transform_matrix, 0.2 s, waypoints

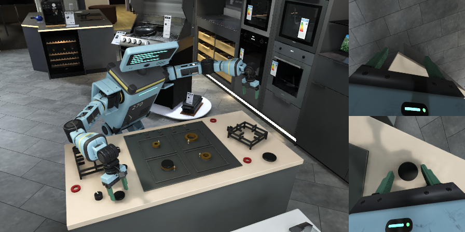R 545 -590 897, 19 1 -98, 8 -100 0, 72. L 620 575 997, 4 20 -98, 98 -19 1, 95. Base. Camera 1318 -1127 1812, -55 67 -49, 77 64 0
right matrix: 0.978 0.077 0.192 0.545 0.076 -0.997 0.013 -0.590 0.192 0.002 -0.981 0.897; gripper: 0.072
left matrix: 0.189 0.981 0.044 0.620 0.961 -0.194 0.196 0.575 0.200 0.005 -0.980 0.997; gripper: 0.095
base: 0.000 0.000 0.000

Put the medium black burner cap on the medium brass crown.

right matrix: 0.978 0.077 0.192 0.545 0.076 -0.997 0.013 -0.589 0.192 0.002 -0.981 0.890
